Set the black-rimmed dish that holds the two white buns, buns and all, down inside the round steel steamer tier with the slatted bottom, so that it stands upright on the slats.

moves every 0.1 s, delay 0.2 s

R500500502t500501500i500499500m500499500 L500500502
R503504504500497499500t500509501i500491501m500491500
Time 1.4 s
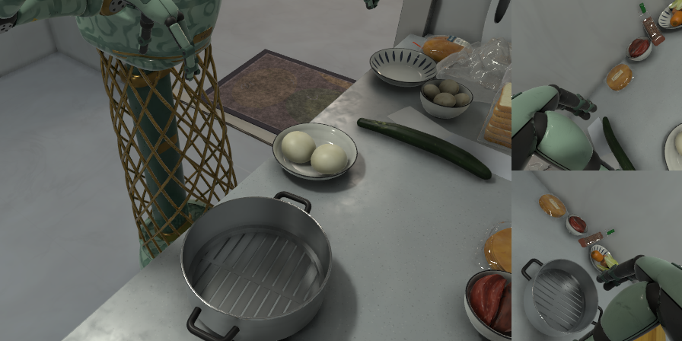C543 R466581397500600500579500439081t513490603i518589604m503590605e402569412 L536580450500600500421500561080t513510603i518411604m503411605e524540521

R508512507500493497500t500511501i500487501m500488500
R512520510500489495500t500515501i500486501m500488500
R516526513500486494500t500512500i500488500m500488500
R518528514500484493500t500505500i500501500m500496500 L499500502
R519529515500483493500t500510500i500494500m500496500
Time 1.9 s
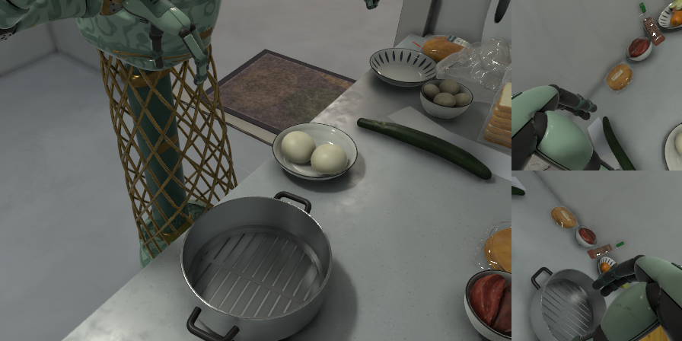C543 R471588400505600500586496450061t513503605i518575606m503577605e401572412 L537580450500600500421500561080t513510603i518411604m503411605e524540521

R519529515500484493500t500504500i500497500m500496500
R519529514500484492500i500497500m500495500
R519529514500483492500t500503500i500499500m500498500
R519529514499483492500t501516498i500491499m500495499
R519530514499484493500t500499500i500498500m500498500
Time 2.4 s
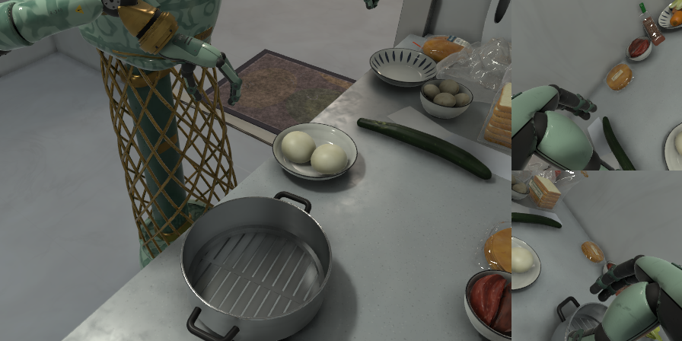C543 R482605408518598504596483479046t513511605i518569606m503569605e399578413 L536580450500600500421500561080t513510603i518411604m503411605e524540521

R520530514500483493500t500496500m500499500
R520530514500483493500
R519529513500484492500
R519530513500484492500
R520531513499484493500
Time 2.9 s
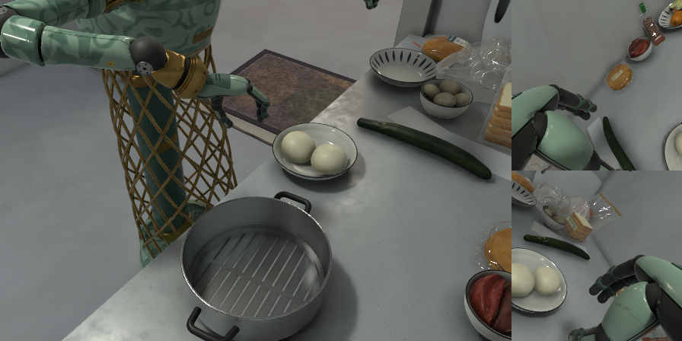C543 R494621415528595511595470511043t513512605i518567606m503568605e405577409 L536580450500600500421500561080t513510603i518411604m503411605e524540521

R520532514499484493500
R521534515499483492500
R519534514500485493500
R516532512500488494500
R513526510500490495500
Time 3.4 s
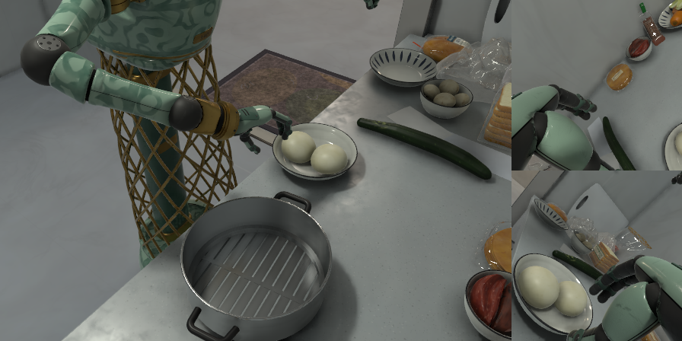C543 R505639422536591521582459539044t513511605i518567606m503568605e420586405 L537580450500600500421500561080t513510603i518411604m503411605e524540521

R510520509500492496500
R506513506499495497500
R502505503
hold
hold
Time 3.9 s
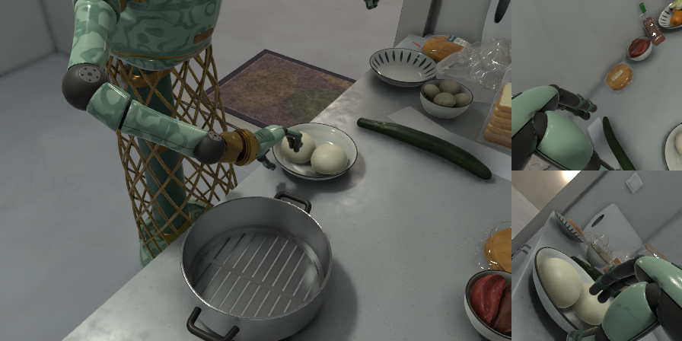C543 R511651425539588527572453551044t513511605i518567606m503568605e431598407 L537580450500600500421500561080t513510603i518411604m503411605e524540521

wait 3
R499499503
hold
hold
R500501501t500501500i500499500m500499500
R500509501500500501500t500505500i500495500m500495500
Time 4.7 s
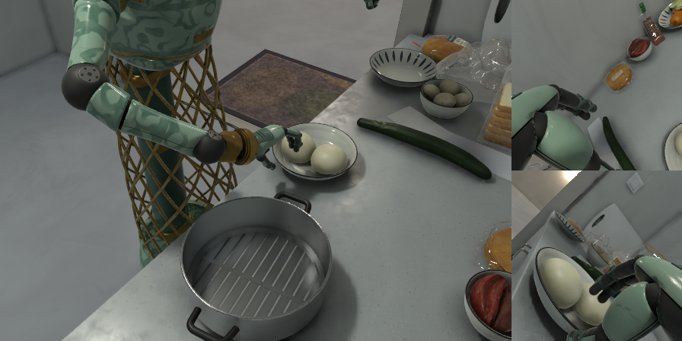C543 R511651426539588527572453551044t513511605i518567606m503568605e431598407 L536580450500600500421500561080t513510603i518411604m503411605e524540521

R500517502
R502518504t500505500i500494500m500495500
R504516505t500504500i500493500m500495500
R504512505t500504500i500493500m500495500
R503508504t500504500i500493500m500495500
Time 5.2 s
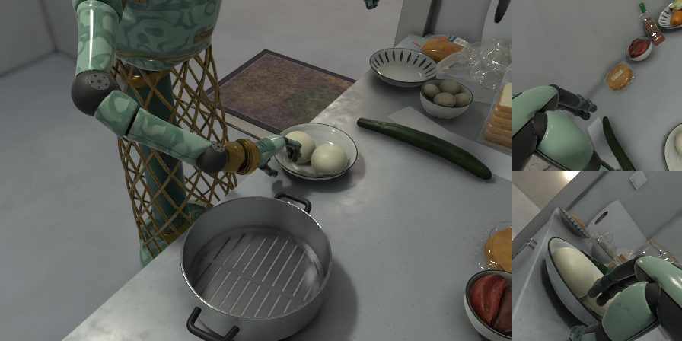C543 R512658426538588527573453551033t513516605i518562606m504562605e433602408 L536580450500600500421500561080t513510603i518411604m503411605e524540521

R501504503t500504500i500493500m500495500
Rt500504500i500493499m500495500
Rt500503500i500493499m500495500
Rt500504500m500495500
Ri500499500m500495500
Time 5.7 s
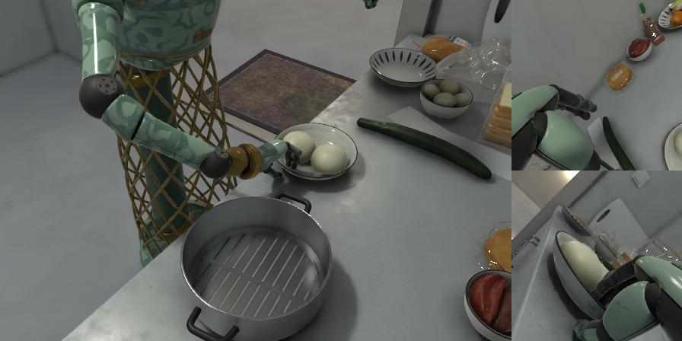C543 R513661427538588527573453550018t513523604i518551606m504555605e435605410 L536580450500600500421500561080t513510603i518411604m503411605e524540521

Rt500504500m500495500
Rt500504500m500499500
Rt500504500m500501500
Rt500504500
Rt500504500
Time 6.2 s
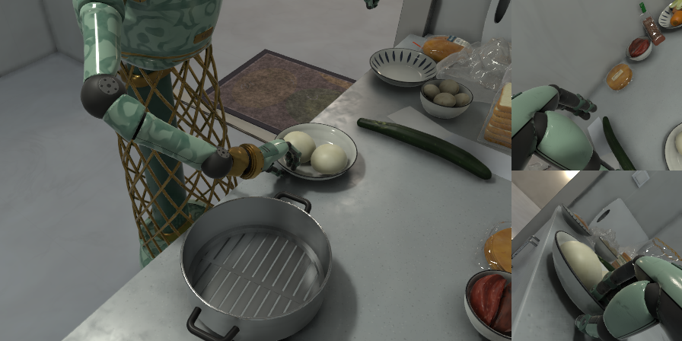C543 R513661427538588527573453551010t513528604i518550606m503551606e436605410 L537580450500600500421500561080t513510603i518411604m503411605e524540521

Rt500504500
Rt500504500
Rt500504500
Rt500504500
Rt500504498i500495498m500497498
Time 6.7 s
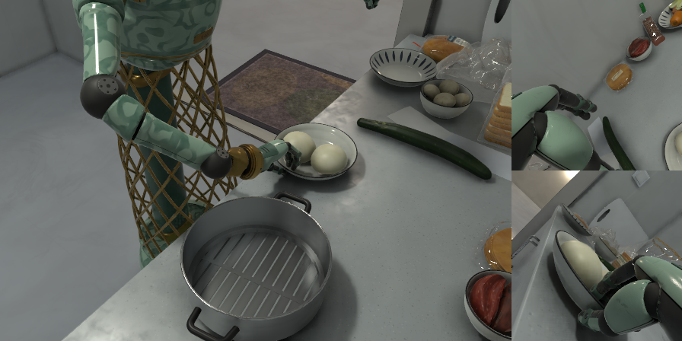C543 R513661427538588527573453550006t513533604i518551606m503552606e435605410 L536580450500600500421500561080t513510603i518411604m503411605e524540521

Rt501511495i499489496m500494497
Rt502518491i499485494m500492496
R499500501
hold
hold
Rt504517492i499490496
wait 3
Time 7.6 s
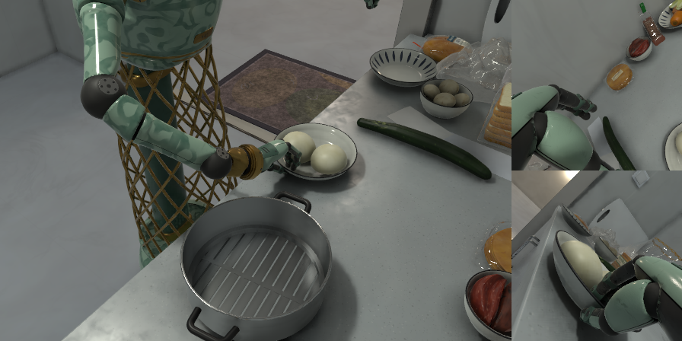C543 R513661427538588527572453551002t514536604i517549605m503551605e435605410 L537580450500600500421500561080t513510603i518411604m503411605e524540521

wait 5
R500494501501500499500
R501488502502500497500
R503482504503501495500
R505477506505501494500
R507476507506500492500
R508477508506500491500
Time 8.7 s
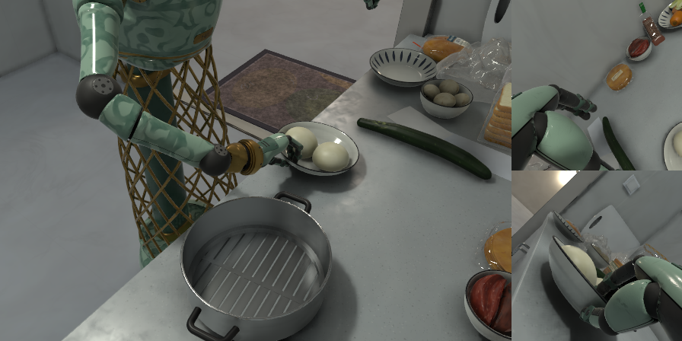C543 R514655428544585530570447548000t514537603i517549605m503549604e434604409 L536580450500600500421500561080t513510603i518411604m503411605e524540521

R506478507505500492500
R503478504505500493500t502515493
R501473503504500494500i500493498m500496498
R499470502504500494500
R499472502503500495500
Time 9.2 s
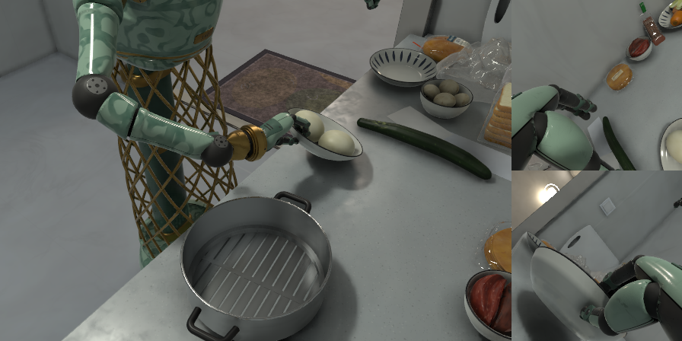C543 R518643430554575538562433542000t514537603i517549605m503549604e432604409 L537580450500600500421500561080t513510603i518411604m503411605e524540521

R499477502502500496500
R499486502
hold
hold
hold
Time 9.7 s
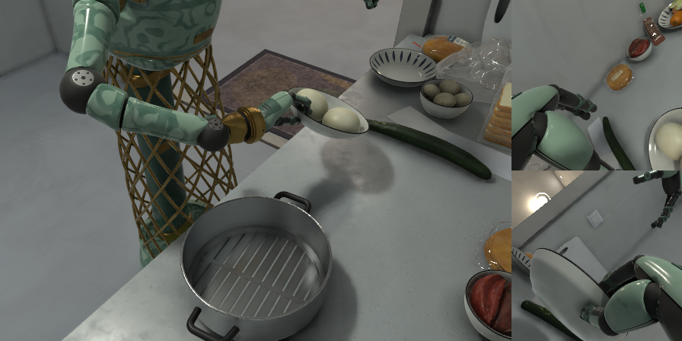C543 R518631430559570540558429540000t514537603i518550605m503549604e429600407 L536580450500600500421500561080t513510603i518411604m503411605e524540521

hold
hold
R499498502501500499500
R499498503
hold
hold
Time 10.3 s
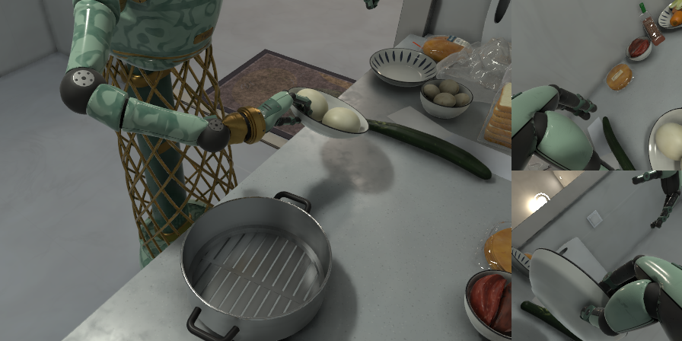C543 R518631430559570541558428539000t514537603i518549605m503549604e429600408 L536580450500600500421500561080t513510603i518411604m503411605e524540521

hold
R496494497500502499500
R493488491500504499500
R489483486501507499500
R486479481501510500500
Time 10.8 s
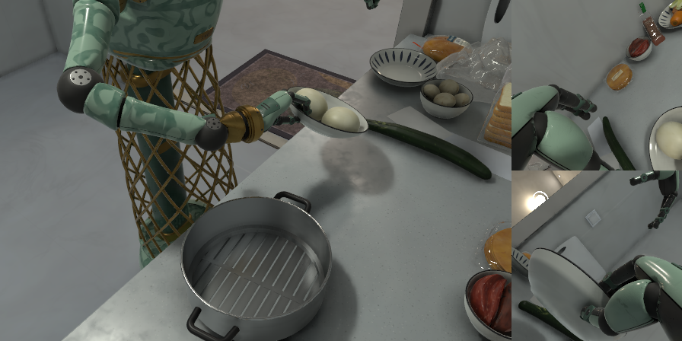C543 R517630429560570539558428538000t514537603i518550605m503549604e428600407 L537580450500600500421500561080t513510603i518411604m503411605e524540521

R482477474500513500500
R479479467500515499500
R477485464500517499500
R477491463500518499500
R477496462501519499500
